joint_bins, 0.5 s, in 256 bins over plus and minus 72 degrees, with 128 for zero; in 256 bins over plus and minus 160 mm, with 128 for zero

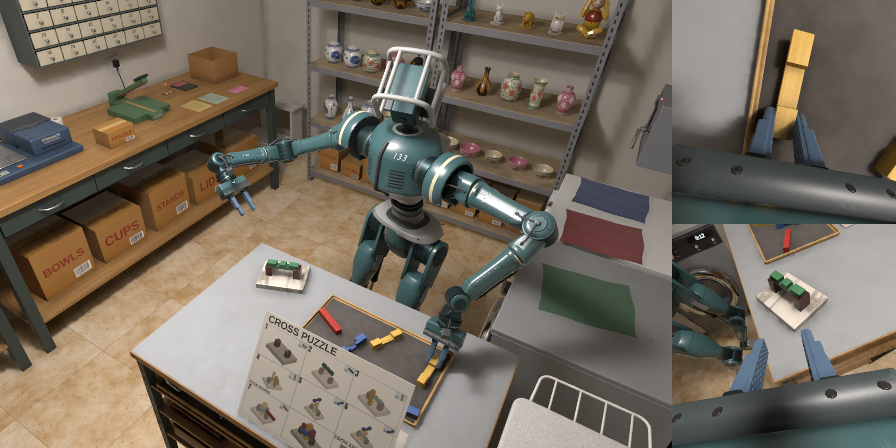R joints 46 52 -30 69 -69 100 -86, 488 -321 190, -7 79 -61, 100 9 0, 40. L joints 22 94 -62 111 -129 35 56, 358 486 25, 39 10 -92, 25 -97 0, 21. Torso joints 466. Base. Camera 1191 954 1177, -54 -60 -59, -76 65 3

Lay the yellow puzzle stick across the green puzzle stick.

132 118 126 131 133 130 138 92 132 134 136 140 146 135 109 0 128 128 128 128
